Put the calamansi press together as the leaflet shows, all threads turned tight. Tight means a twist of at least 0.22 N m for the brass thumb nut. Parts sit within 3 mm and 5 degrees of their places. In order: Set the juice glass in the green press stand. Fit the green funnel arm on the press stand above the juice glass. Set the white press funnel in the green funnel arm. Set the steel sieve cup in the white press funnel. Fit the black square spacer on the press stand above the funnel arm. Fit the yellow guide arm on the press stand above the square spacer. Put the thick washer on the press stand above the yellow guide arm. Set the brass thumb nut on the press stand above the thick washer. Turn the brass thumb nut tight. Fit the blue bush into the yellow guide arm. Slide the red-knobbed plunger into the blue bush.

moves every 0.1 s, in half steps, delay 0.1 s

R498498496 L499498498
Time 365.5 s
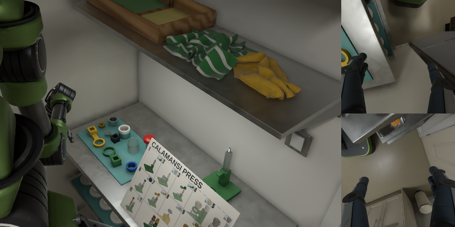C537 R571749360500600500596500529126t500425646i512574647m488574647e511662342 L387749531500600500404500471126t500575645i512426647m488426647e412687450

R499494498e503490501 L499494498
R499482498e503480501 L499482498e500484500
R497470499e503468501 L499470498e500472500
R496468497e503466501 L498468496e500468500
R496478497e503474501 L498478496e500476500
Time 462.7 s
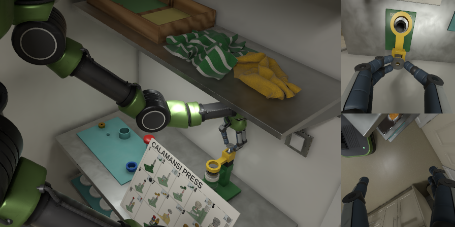C537 R561744347500600500600500506126t500425646i512574647m488574647e497658343 L565715494500600500437500577022t500521645i512482647m488483647e490656462

hold
hold
L499502498
L499508498
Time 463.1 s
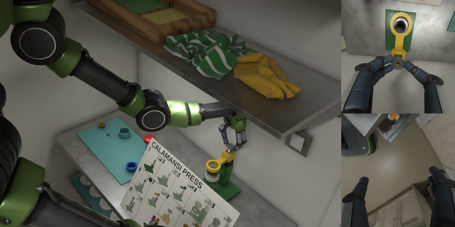C537 R560744347500600500600500506126t500425646i512574647m488574647e497658343 L564715494500600500437500577022t500521645i512482647m488483646e490655462

L497512500
L497514500
L497514500
L497514500
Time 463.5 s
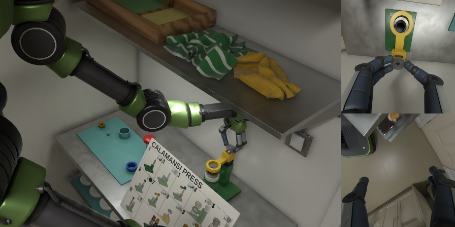C537 R561744347500600500600500506126t500425646i512574647m488574647e497658343 L565717494500600500437500577022t500521645i512482647m488483646e491655462

L496512498
L497510500
hold
hold
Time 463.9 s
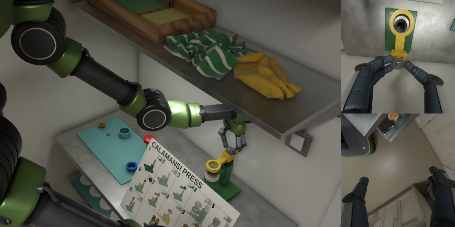C537 R561744347500600500600500506126t500425646i512574647m488574647e497658343 L565719494500600500437500577022t500521645i512482647m488483646e491655462

hold
L496498498
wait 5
L496498501
hold
hold
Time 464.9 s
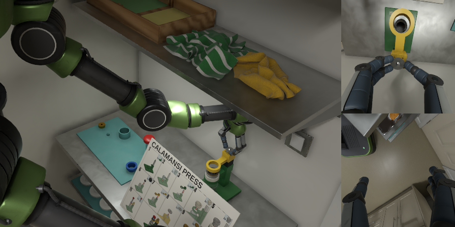C537 R561744347500600500600500506126t500425646i512574647m488574647e497658343 L565720494500600500437500577022t500521645i512482647m488483646e491655462

L496496498t500497499i500503499m500501499
Lt500499500i500501500m500501500
L496494498t500502500i500499500m500498500
L497492500t500503500i500497500m500497500
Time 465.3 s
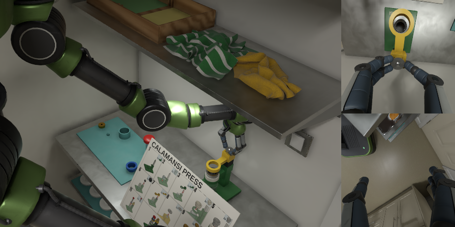C537 R561744347500600500600500506126t500425646i512574647m488574647e497658343 L564720494500600500437500577023t500522646i512481647m488482646e491655462

L497484500t500504500i500496500m500496500
L497476500t500506500i500493500m500493500
L494462500500500497500t500504500m500494500
L490454503502500496500t500502500
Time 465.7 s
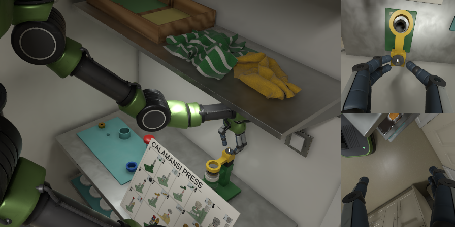C537 R561744347500600500600500506126t500425646i512574647m488574647e497658343 L564717494500600500437500577033t500527646i512476647m488477647e491655462

L477462517
L461480531m500499500
L440502553
L422516569500500503500
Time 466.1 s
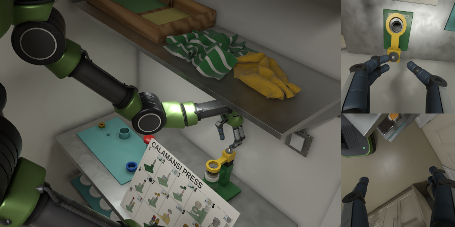C537 R561744347500600500600500506126t500425646i512574647m488574647e497658343 L561712497502600501437500577037t500528646i512473647m488474646e487659463

L410524582
L402528589498500504500t500503500i500497500m500497500
L398530593
L396530594t500502500
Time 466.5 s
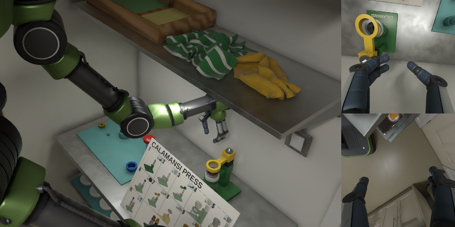C537 R561744347500600500600500506126t500425646i512574647m488574647e497658343 L547716510500600500437500577040t500529646i512472647m488473647e477666466

L396530591
L396530591
L396530591
L396532591
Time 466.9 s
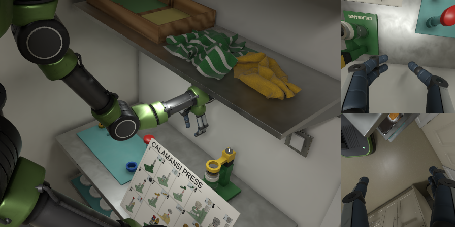C537 R560744347500600500600500506126t500425646i512574647m488574647e497658343 L530721525500600500437500577042t500530646i512471647m488471647e466672470

L396532591
L394532588
L391530585
L387530580
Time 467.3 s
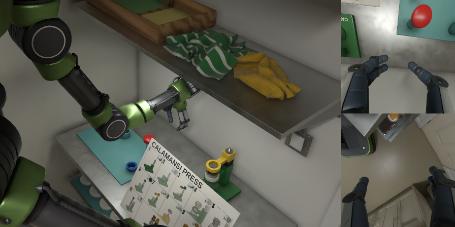C537 R560744347500600500600500506126t500425646i512574647m488574647e497658343 L510728541500600499437500577043t500530646i512471647m488471647e454676473

L386530576
L382530572
L378528567
L377530563
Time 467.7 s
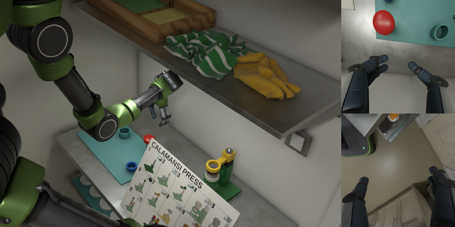C537 R560744347500600500600500506126t500425646i512574647m488574647e497657343 L494732552500600499437500577043t500530646i512471647m488471647e448678474

L375530560
L373530558
L373528558
L375528557
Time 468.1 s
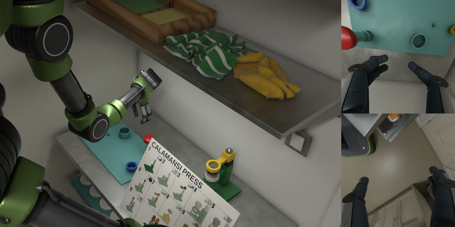C537 R560744347500600500600500506126t500425646i512574647m488574647e497657343 L471738563500600500437500577043t500530646i512471647m488471647e439680474

L375530557
L375530557
L373528558
L375528557
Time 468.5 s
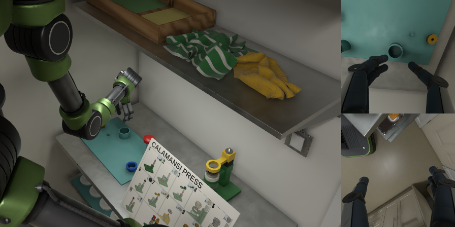C537 R560744347500600500600500506126t500425646i512574647m488574647e497657343 L453742571500600499437501577043t500530646i512471647m488471647e435680476

L376532555
L385536550
L409546541
L434556527
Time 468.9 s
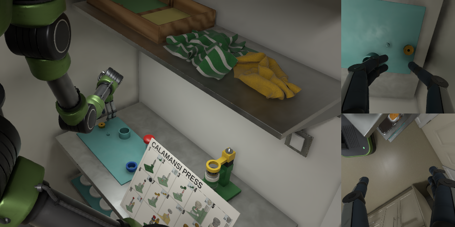C537 R560744347500600500600500506126t500425646i512574647m488574647e497657343 L434748579500600499437501577043t500530646i512471647m488471647e430679481

L463552516
L483542504
L493524501
hold
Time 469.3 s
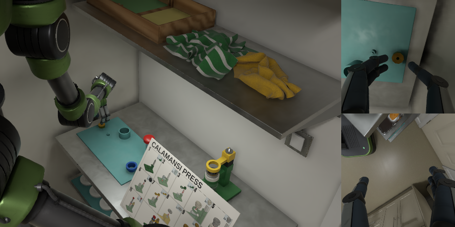C537 R560744347500600500600500506126t500425646i512574647m488574647e497657343 L427757582500600500437500577043t500530646i512471647m488471647e428677486

hold
hold
L499506498
L500514500
L501528502
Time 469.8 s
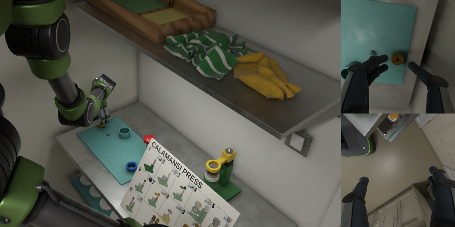C537 R560744347500600500600500506126t500425646i512574647m488574647e497657343 L427758582500600500437500577043t500530646i512471647m488471647e428677487

L503538503502502499500
L501538502
L500530500
L499516498
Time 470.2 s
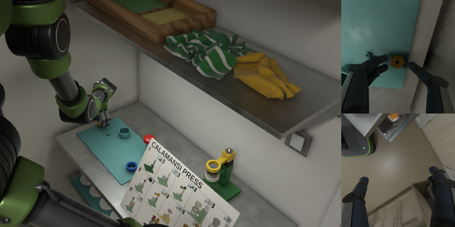C537 R560744347500600500600500506126t500425646i512574647m488574647e497657343 L428763583500600500437500578043t500530646i512471647m488471647e429675489

L499506498
hold
Lt500496500i500505500m500504500
Lt500495500i500506500m500505500
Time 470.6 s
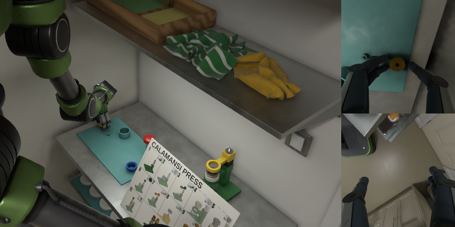C537 R560744347500600500600500506126t500425646i512574647m488574647e497657343 L428766583500600500437500578043t500530646i512471647m488471647e429675491

Lt500495500m500505500
Lt500495500i500506500m500505500
Lt500495500i500506500m500505500
Lt500495500i500506500m500505500
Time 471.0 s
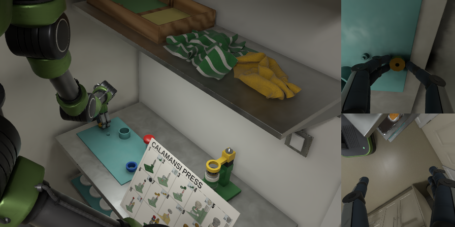C537 R560744347500600500600500506126t500425646i512574647m488574647e497657343 L428766583500600500437500578031t500525646i512476647m488476647e429675491

Lt500499500i500500499m500505500
Lm500505500
Lt500495498i500505498m500502499
Lt500489497i500510498m500505498
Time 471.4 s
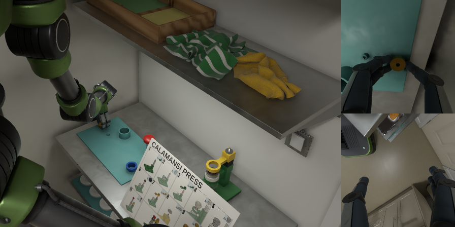C537 R560744347500600500600500506126t500425646i512574647m488574647e497657343 L428766583500600500437500578027t500524646i512478647m488480647e429675491

L497496497
L497488497t500489497i500509498m500507498
L497480497t500489496i500510497m500508497
L499470498
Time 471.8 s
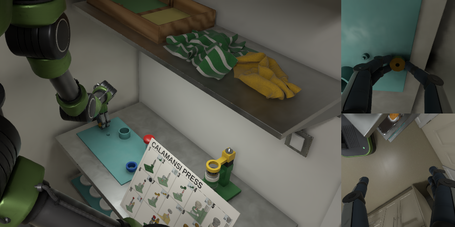C537 R560744347500600500600500506126t500425646i512574647m488574647e497657343 L428765583500600500437500578025t500521645i512479647m488480647e429675490

L499468498
L497476497
Lt500488496i500512496m500509497
Lt500487496i500513496m500510497
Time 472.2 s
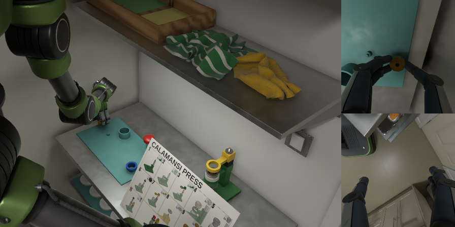C537 R560744347500600500600500506126t500425646i512574647m488574647e497657343 L428761583500600501437500578024t500521645i512479647m488480646e428676488

Lt500485495i500514495m500511496
hold
hold
L500486497
L506476495
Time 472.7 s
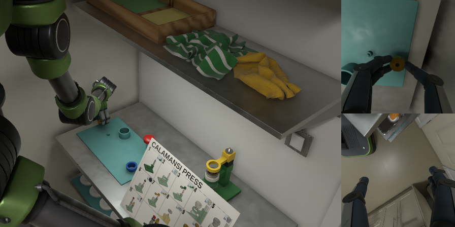C537 R560744347500600500600500506126t500425646i512574647m488574647e497657343 L428761583500600500437500578024t500521645i512479647m488481646e428676488

L525466486
L547462475
L575458462500502500500
L599456450500504500500
